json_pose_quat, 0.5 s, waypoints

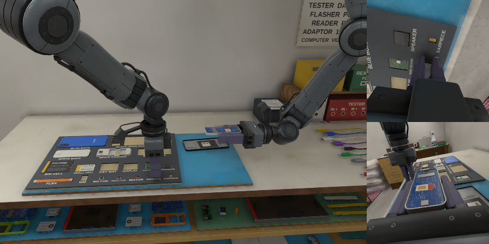R 166 -7 100, 37 93 1, 93 -37 0, 49. L 157 215 34, -1 -2 -100, -93 37 0, 14. Base. Camera -499 472 499, 81 -42 -40, -46 -89 1
{"right": {"position": [0.166, -0.007, 0.100], "rotation": [0.398, -0.584, -0.395, -0.587], "gripper": 0.049}, "left": {"position": [0.157, 0.215, 0.034], "rotation": [0.009, 0.560, -0.828, 0.007], "gripper": 0.014}, "base": [0.000, 0.000, 0.000]}

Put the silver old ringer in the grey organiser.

{"right": {"gripper": 0.035}, "left": {"position": [0.158, 0.214, 0.032], "gripper": 0.011}}
